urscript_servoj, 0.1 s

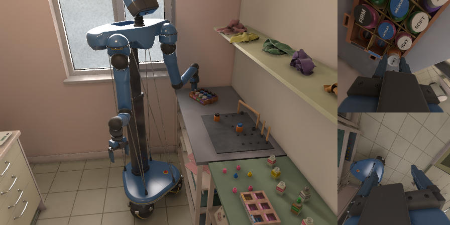R joints 45 1 116 0 -113 -45, 336 -470 992, 5 -5 -100, 0 -100 5, 94. L joints 101 14 92 0 -106 -92, -4 646 949, 1 0 -100, 15 -99 0, 35. Torso joints 800. Base. Camera 1359 -1067 1947, -61 61 -50, 71 70 -2
servoj([0.7850, 0.0249, 2.0210, 0.0024, -1.9758, -0.7842]) # right
rq_move(0) # right
servoj([1.7673, 0.2431, 1.6049, 0.0064, -1.8470, -1.6106]) # left
rq_move(160) # left
set_torso([0.800])
set_base([0.000, 0.000, 0.0000])

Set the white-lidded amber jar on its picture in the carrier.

servoj([0.7856, 0.0253, 2.0198, 0.0027, -1.9752, -0.7847]) # right
servoj([1.7671, 0.2379, 1.5854, 0.0064, -1.8195, -1.6106]) # left
rq_move(255) # left
set_base([0.000, 0.000, 0.0002])
